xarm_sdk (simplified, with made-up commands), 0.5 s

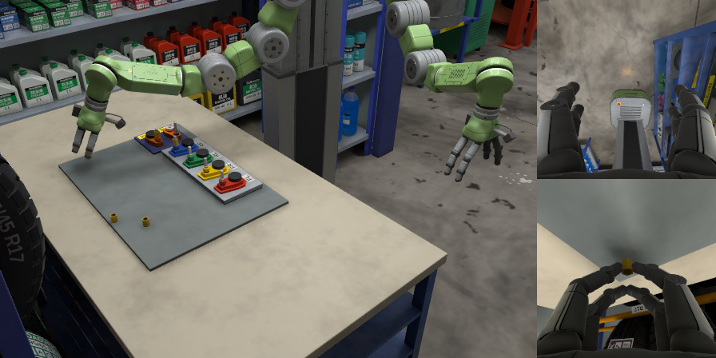R -63 -804 64, -18 -37 -91, 90 -44 0, 10, tips 19 -11 146, 18 14 146, -18 5 144, -18 -6 144. L 601 57 76, 0 0 -100, 0 -100 0, 126, tips 18 74 147, 18 -74 147, -18 -74 147, -18 74 147. Base. Camera 1335 -1005 826, -72 42 -55, 51 86 -1
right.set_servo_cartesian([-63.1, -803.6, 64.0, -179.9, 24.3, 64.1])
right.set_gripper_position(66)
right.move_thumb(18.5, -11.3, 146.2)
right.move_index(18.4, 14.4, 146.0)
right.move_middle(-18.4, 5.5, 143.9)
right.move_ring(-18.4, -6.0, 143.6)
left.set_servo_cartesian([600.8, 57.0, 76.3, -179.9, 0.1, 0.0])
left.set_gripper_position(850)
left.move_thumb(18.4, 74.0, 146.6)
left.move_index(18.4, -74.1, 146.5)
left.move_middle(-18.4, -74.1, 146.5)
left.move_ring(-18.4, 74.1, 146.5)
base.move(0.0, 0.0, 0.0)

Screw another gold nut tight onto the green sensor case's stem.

right.set_servo_cartesian([21.8, -705.7, 117.2, -179.8, 24.0, 112.2])
right.set_gripper_position(0)
right.move_thumb(18.5, -3.9, 143.5)
right.move_index(18.4, 4.1, 142.1)
right.move_middle(-18.4, 1.6, 141.9)
right.move_ring(-18.4, -2.1, 142.2)
left.set_servo_cartesian([600.7, 57.1, 76.3, -180.0, 0.0, 0.0])
base.move(0.0, 0.1, 0.0)
